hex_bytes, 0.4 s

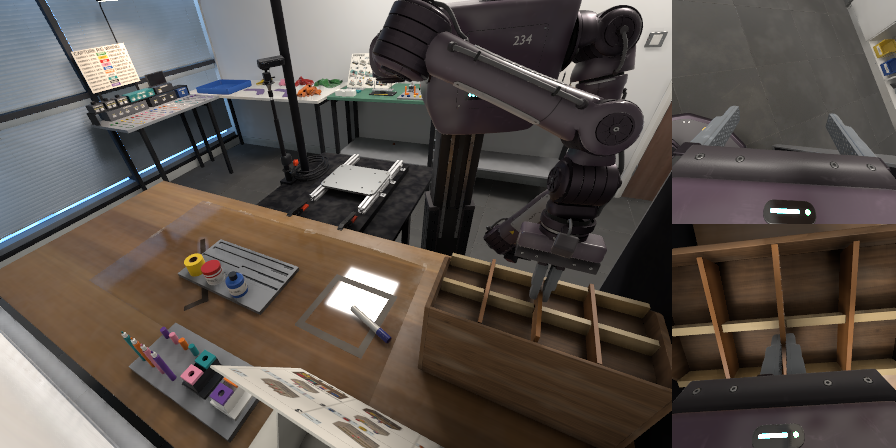R 318 458 365, -8 99 -15, -87 1 49, 5. L 623 853 833, 68 72 14, 54 -36 -77, 110. Base. Camera 1576, -6 60 80, 100 10 0

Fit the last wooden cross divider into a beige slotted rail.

7EC7FF85E7E37F87FBFF8800800800800800800000800800800
